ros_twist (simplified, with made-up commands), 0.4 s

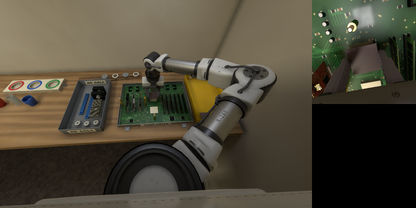R 702 -6 864, 0 0 -100, 2 -100 0, 49. Base. Head -2 54. Camera 243 -3 1410, 58 -2 -81, -4 -100 0

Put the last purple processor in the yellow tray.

twist: {linear: {x: -0.053, y: -0.139, z: 0.069}, angular: {x: 0.00, y: 0.00, z: 0.00}}
gripper: {position: 0.039}
cmd_vel: {linear: {x: 0.000, y: 0.000}, angular: {z: 0.000}}
head: {pan: 0.00, tilt: 0.00}
